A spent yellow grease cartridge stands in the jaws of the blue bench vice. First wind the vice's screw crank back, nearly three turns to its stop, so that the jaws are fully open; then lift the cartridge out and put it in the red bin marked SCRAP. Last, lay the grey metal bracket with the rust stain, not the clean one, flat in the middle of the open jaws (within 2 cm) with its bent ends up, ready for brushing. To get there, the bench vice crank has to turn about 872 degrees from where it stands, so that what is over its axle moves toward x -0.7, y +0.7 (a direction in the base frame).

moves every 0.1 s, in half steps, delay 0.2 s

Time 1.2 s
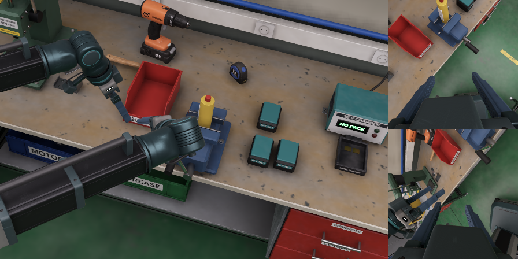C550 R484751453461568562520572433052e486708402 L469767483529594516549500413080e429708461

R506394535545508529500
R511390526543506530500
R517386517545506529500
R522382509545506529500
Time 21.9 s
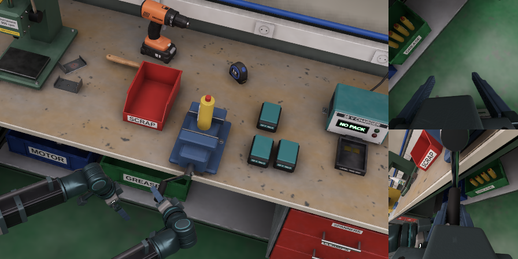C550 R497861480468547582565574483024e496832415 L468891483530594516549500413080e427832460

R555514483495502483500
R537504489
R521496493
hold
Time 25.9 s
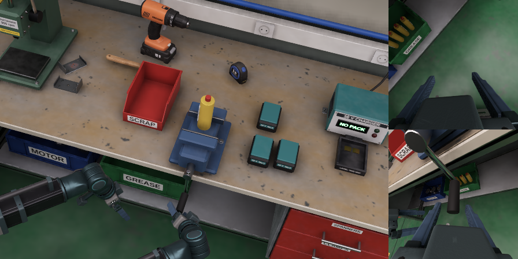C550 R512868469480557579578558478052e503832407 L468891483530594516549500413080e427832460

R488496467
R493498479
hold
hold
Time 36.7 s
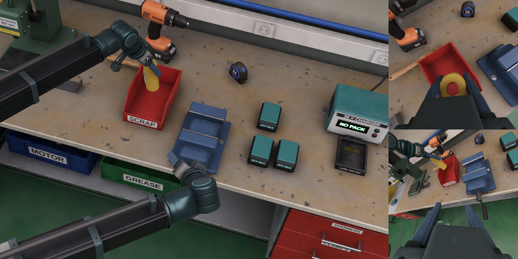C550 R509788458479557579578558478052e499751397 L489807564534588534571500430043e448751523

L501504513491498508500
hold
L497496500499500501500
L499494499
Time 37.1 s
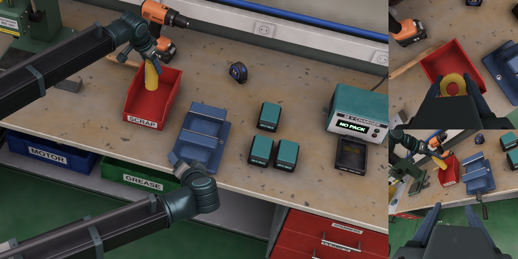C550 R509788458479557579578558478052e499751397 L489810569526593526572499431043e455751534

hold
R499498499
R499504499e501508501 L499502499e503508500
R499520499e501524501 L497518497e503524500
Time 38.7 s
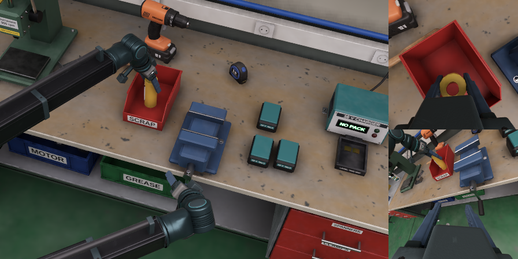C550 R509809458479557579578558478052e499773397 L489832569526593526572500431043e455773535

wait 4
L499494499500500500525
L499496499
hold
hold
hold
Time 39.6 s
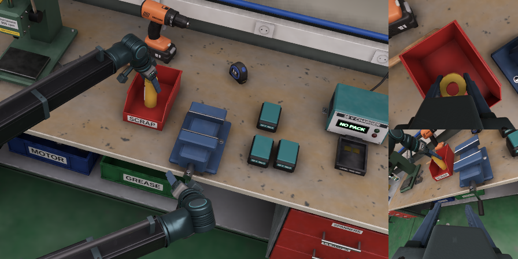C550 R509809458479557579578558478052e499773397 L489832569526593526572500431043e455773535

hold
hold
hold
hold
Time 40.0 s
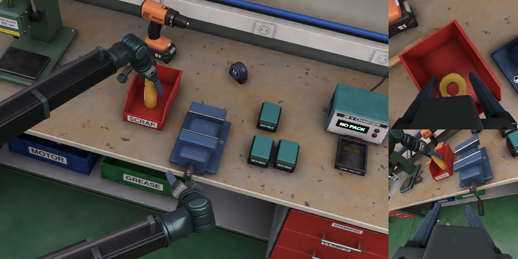C550 R509809458479557579578558478052e499773397 L489832569526593526572499431068e455773535

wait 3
L493488493507500493500
L485478484514500486500
L472464474522500479500
L458456468526498475500
L428460469522492479500
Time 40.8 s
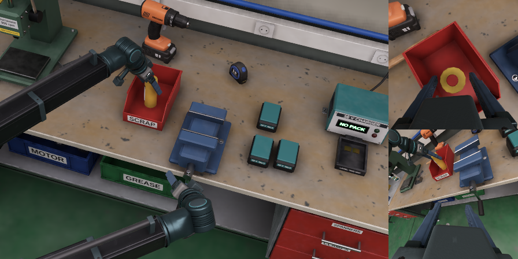C550 R509809458479557579578558478052e499773397 L487829567532589532572500431068e451773530

L403474480513486487500
L398486510507472496500
L407494539503458500500
L426498552500450500500
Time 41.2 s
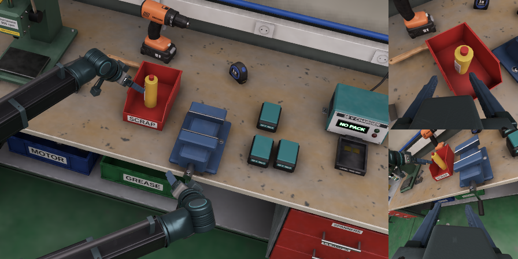C550 R509809458479557579578558478052e499773397 L470823562539579547578499437068e431773515

L437500553499450501500
L447504549494450503500
L451508547491450503500
L455512546489452503500
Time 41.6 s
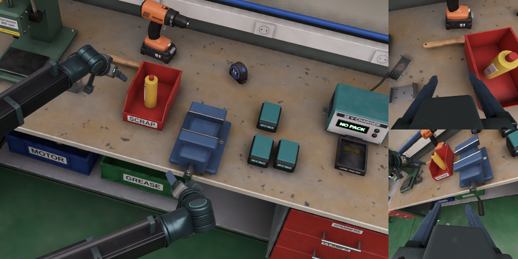C550 R509809458479557579578558478052e499773397 L455823572519580557595499468068e425773517

L458514546486452503500
L458512549486452500500
L460510547487452498500
L455506549492452500500
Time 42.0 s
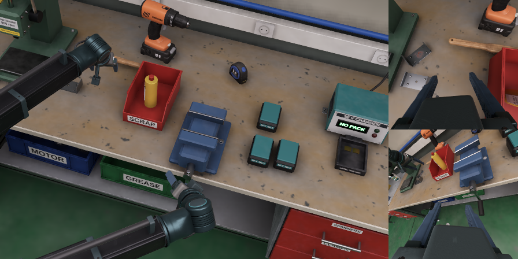C550 R509809458479557579578558478052e499773397 L445827583498585552600500505068e430773529

L454500556494450500500
L449498563497450500500
L445496570500452500500
L445496570500462500500
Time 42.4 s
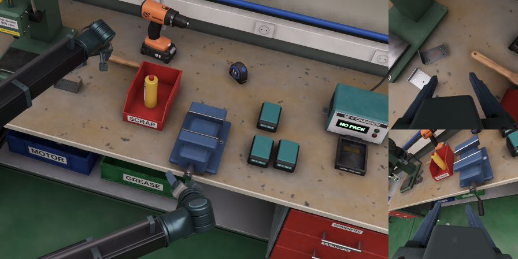C550 R509809458479557579578558478052e499773397 L435829595481588543591500541068e432773546

L449496566500474500500
L462494550500486500500
L475494532500494500500
L488494514
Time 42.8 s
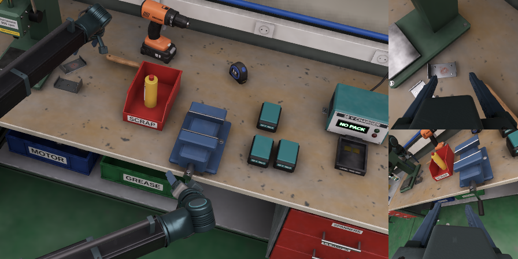C550 R509809458479557579578558478052e499773397 L424829610471589536577500563068e429773565

L494494503
hold
hold
L498494510
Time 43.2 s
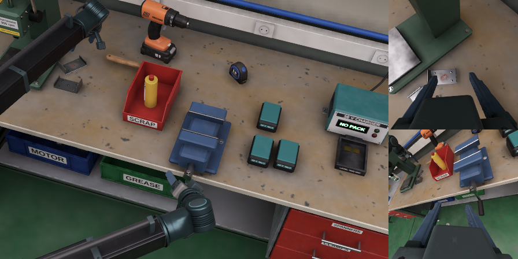C550 R509809458479557579578558478052e499773397 L422829613470589535577500564068e427773570

L498494518500504500500
L498494516
hold
hold
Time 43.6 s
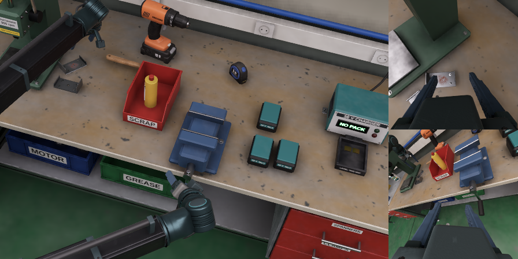C550 R509809458479558579578558478052e499773397 L421829616471589536578500563068e427773572

hold
R499500499 L500498497
R499512499e501516501 L500512497e501516499
R500530497e501532501 L499528499e500532500
R500544497e501542501 L499542499e499542501
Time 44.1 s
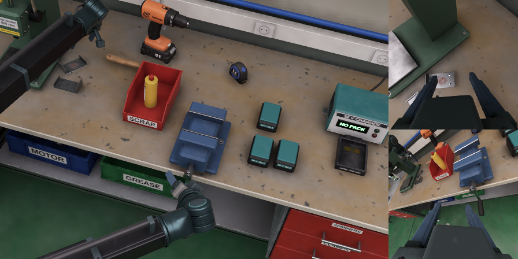C550 R509810458479558579578558478052e499773397 L422830616471589536578500563068e427773572

R499552499e500544506 L499550499e496544504
R499550499e500544506 L499550499e497544503
R499548499e500544503 L499548499e499544501
R500544497e501544501 L500544497e501544499
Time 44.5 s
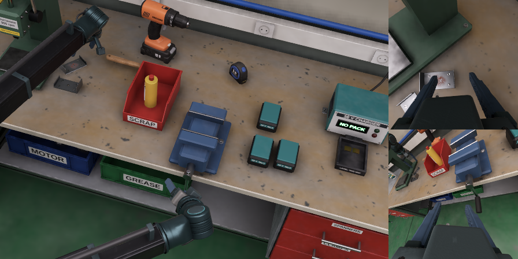C550 R509820458480559578579557477052e499782398 L421839616471589535578500563068e426782573

R500534497e503544497 L500536497e504544493
R499518496e501528496 L500518497e504528493
hold
hold
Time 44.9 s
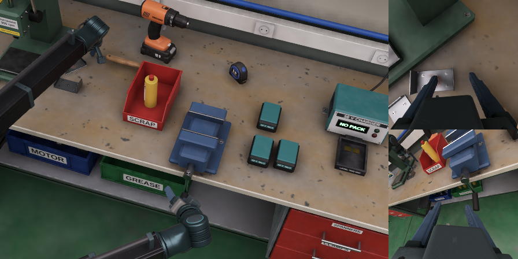C550 R509829458479558579578558478052e499792397 L422849616471589536578500563068e426792573

hold
R500496500
L499494499500500500460
L499494499500500500460
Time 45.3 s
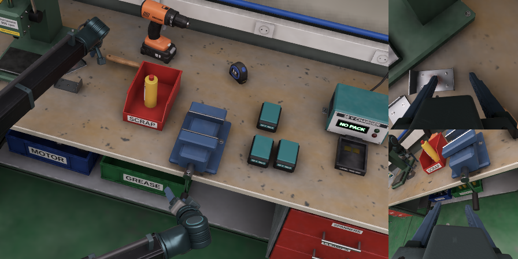C550 R509829458479558579578558478052e499793397 L422849616471589536578500563068e427793572

L499494499500500500460
hold
hold
L499494499501500499460
L499494499501500499460
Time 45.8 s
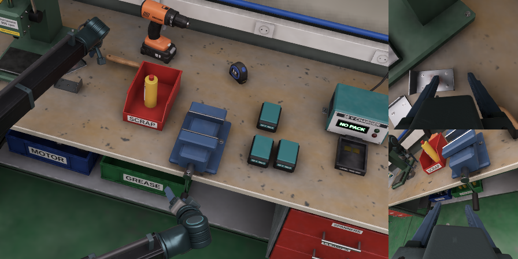C550 R509829458479557579578558478052e499793397 L421848616470588536578500563054e427793572

L499496499500500500500
L500496497
hold
hold
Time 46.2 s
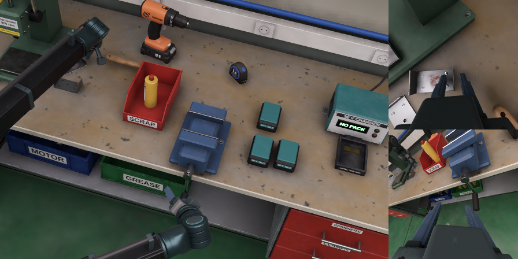C550 R509829458479557579578558478052e499793397 L421848616471588536578500563026e426793572

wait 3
L499494499
R500488497e501492501 L499486499e501492501
R499476499e501478501 L499474499e501478501
R497462497e500466500 L499460499e501466501
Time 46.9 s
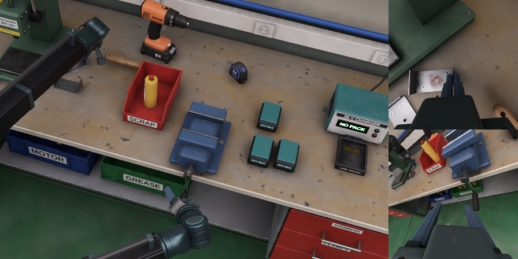C550 R509829458479557579578558478052e499793397 L421849616471588536578500563002e426793572

R497450497e501460499 L500448497e504460499
R500442497e503456497 L500438497e507456496
R500440497e503456497 L500438497e507456496
R500442497e503456497 L499440499e504456499
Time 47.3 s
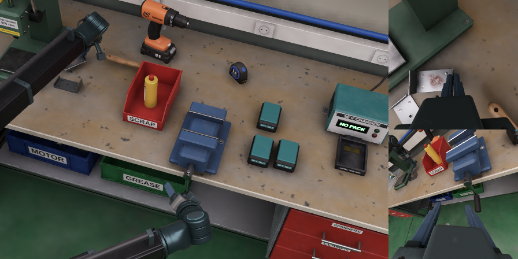C550 R509822458479557579578558478052e499786397 L421842616471588537578500563002e427786572

R499446499e503456500 L499442499e503456500
R499448499e501458501 L499442499e503458500
R499448499e501456501 L499444499e501456501
R500448497e503456500 L497442497e503456500
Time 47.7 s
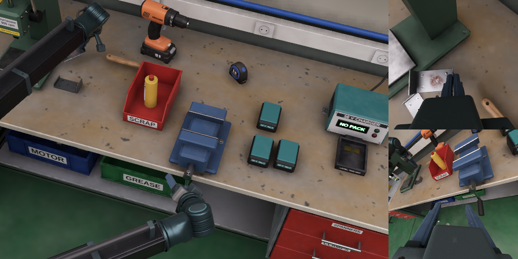C550 R509811458479556580578559479052e499776397 L422831616470588538578500563002e427776571

R500448497e503456500 L497442497e503456500
R500446497e501456499 L500442497e504456499
R497448497e500456500 L500444497e504456501
R497448497e500456500 L500444497e501456501
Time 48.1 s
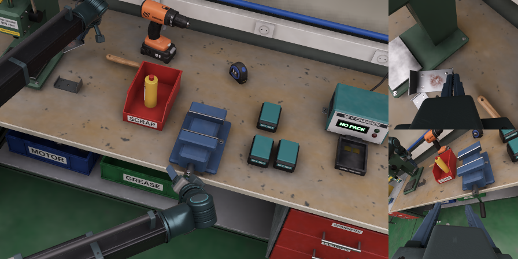C550 R509802458479556580578559479052e499766397 L421821616470588538578500563002e427766571

R499454499e500456503 L499450499e501456504
R500464497e501462504 L499460499e498462507
R499480499e501480504 L499476499e499480504
R499492499
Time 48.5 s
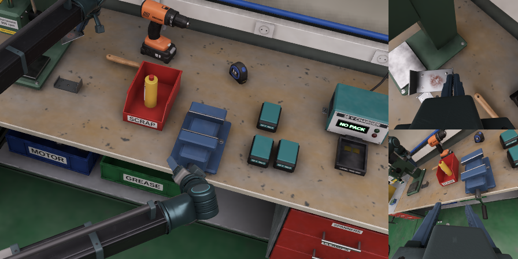C550 R509792458479557580578558479052e499756397 L422812616470588537578500563002e427756572

hold
hold
hold
L517494481500504500500
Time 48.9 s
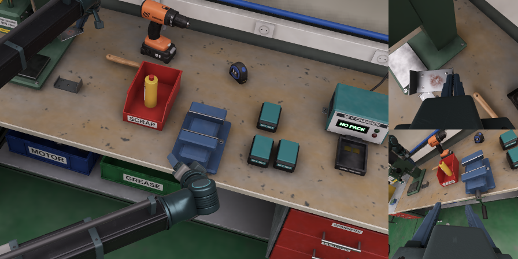C550 R509790458479558579578558478052e499753397 L422809616471588536578500563002e426753572

L539494465500508500500
L559494449500514500500
L573494438500518500500
L586494428500520500500
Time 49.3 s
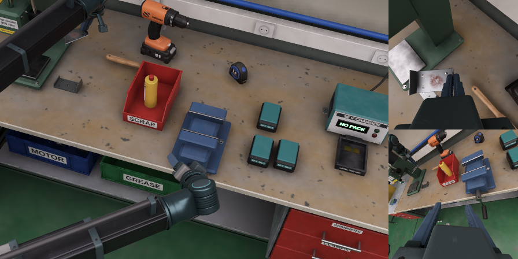C550 R509790458479558579578558478052e499753397 L427809612472588538580500560002e430753568

L592494422500522500500
L595494420500522500500
L593494421500522500500
L596496421500522500500
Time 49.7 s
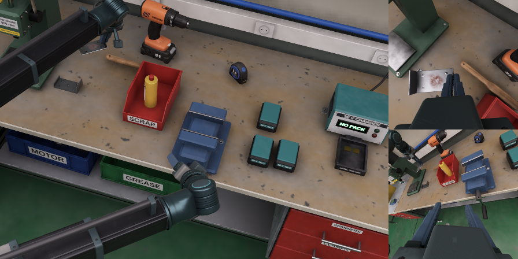C550 R509790458479558579578558478052e499753397 L447809596479588542589500546002e442753553

L595496420500522500500
L595496420500522500500
L593496421500522500500
L596496421500522500500
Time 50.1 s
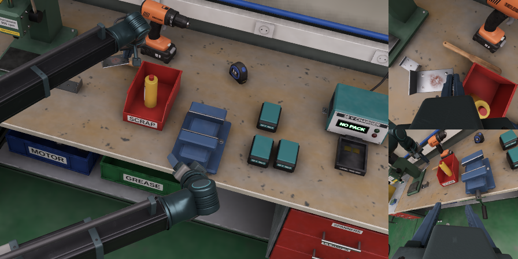C550 R509790458479558579578558478052e499753397 L468809579486588545595500531002e457753536

L593496421500522500500
L595496420499522499500
L595496420499522499500
L593494421500522500500
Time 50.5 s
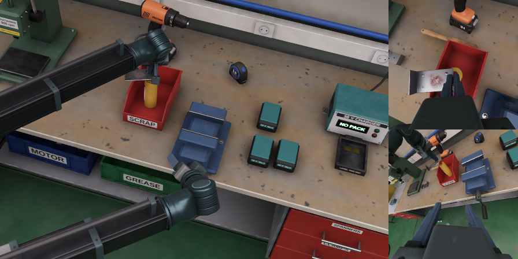C550 R509790458479558579578558478052e499753397 L489809562493588547599500514002e471753520

L595494420500524500500
L595494420500524500500
L595494420500522500500
L595494420500522500500
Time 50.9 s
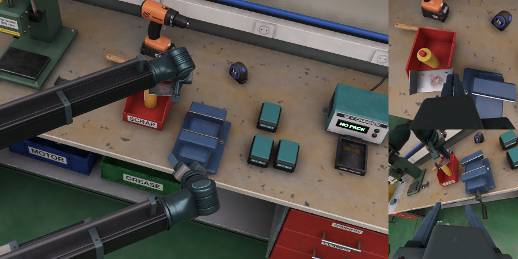C550 R509790458479557579578558478052e499753397 L511809545502588547600500497002e486753504

L593496421500522500500
L582496432500520500500
L569494442499516499500
L547494457499512499500
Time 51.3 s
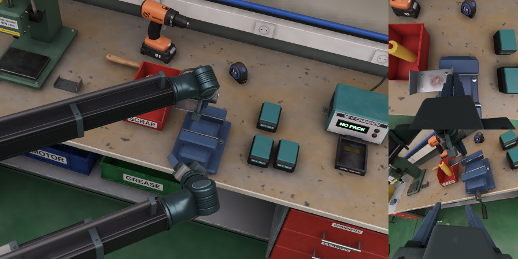C550 R509790458479557579578558478052e499753397 L531809528509588546598500480002e501753490

L530494471500508500500
L514494486
hold
hold
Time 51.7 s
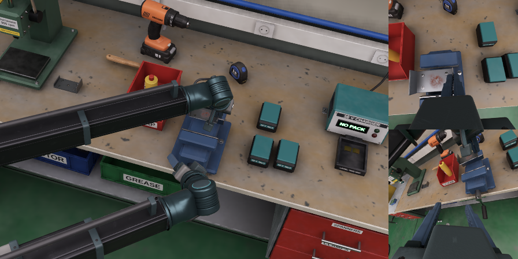C550 R509790458479557579578558478052e499753397 L541809520513588545596500473002e509753482

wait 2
L497496500
R499506499e501510501 L499504499e501510501
R499522499e501526501 L499520499e503526500
R499538499e501538501 L499536499e503538503
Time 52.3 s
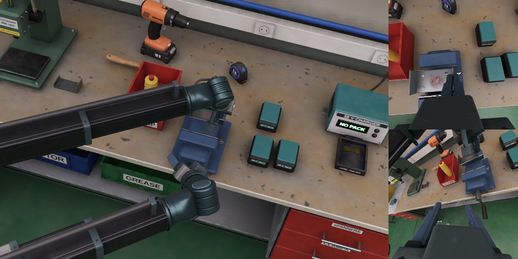C550 R509790458479557579578558478052e499753397 L542809519513588545596500473002e510753482

R497548500e501544504 L497546500e503544506
R497552500e500544506 L497550500e506544509
R497548500e501544504 L497550500e504544507
R499540499e503544500 L499542499e503544500
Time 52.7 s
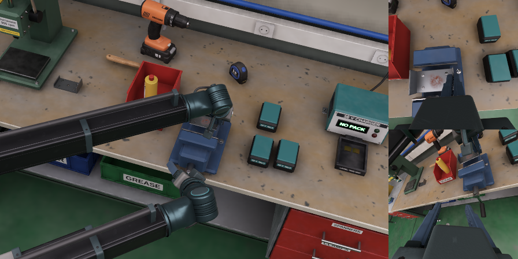C550 R509799458480558579579558478052e499761397 L542818519513589544596500473002e510761482

R499528499e503538497 L499528499e500538494
hold
hold
hold
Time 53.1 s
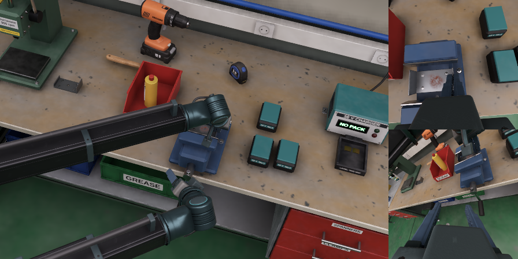C550 R509807458479557579578558478052e499770397 L542826519513588546596500473002e510770482

hold
L499496499500500500500
hold
hold
hold
hold
L499496499500500500512
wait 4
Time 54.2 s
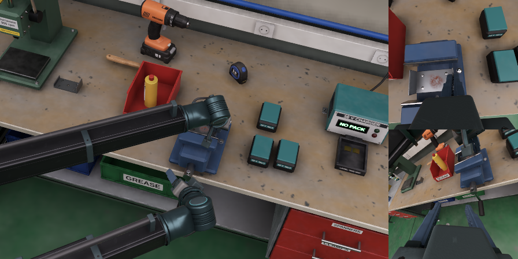C550 R509807458479558579578558478052e499771397 L542826519513588546596500473002e510771482

hold
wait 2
R497492500 L499492501
R497480500e501484501 L499480501e501484501
R499464499e501468501 L497464500e501468501
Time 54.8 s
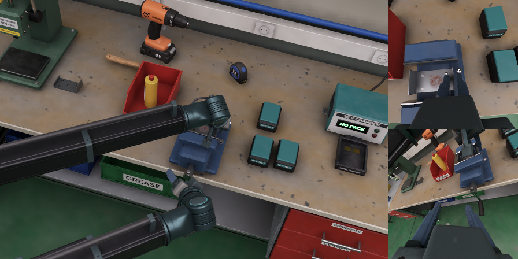C550 R509807458479558579578558478052e499771397 L542826519513588546596500473014e510771482

R499450499e503460500 L497450497e500460497
R499442499e503456497 L499440499e499456493
R499440499e503456497 L499438499e500456494
R499444499e501456499 L499442499e500456497
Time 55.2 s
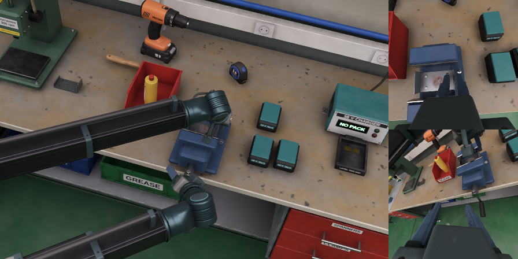C550 R509801458479557579578558478052e499765397 L542820519513588546596500473014e510765481

R497446500e501458501 L500442500e500458500
R497448500e501456501 L499444501e501456501
R497450500e501456501 L497446500e501456501
R499456499e501456504 L497452500e503456506
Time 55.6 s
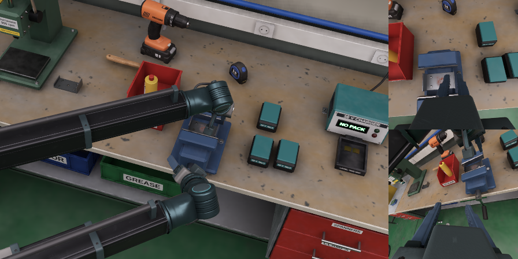C550 R509790458479556580578559479052e499755397 L542810519514587547596500473014e509755481

R499470499e501468504 L499466499e504468507
hold
hold
hold
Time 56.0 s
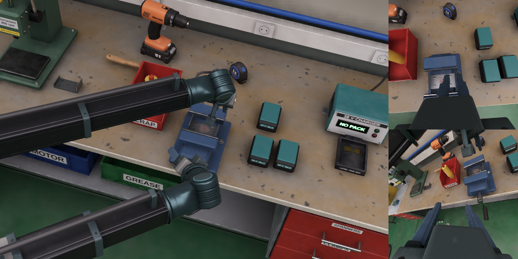C550 R509782458479557579578558478052e499746397 L542801519513588546596500473014e510746482

hold
hold
hold
hold
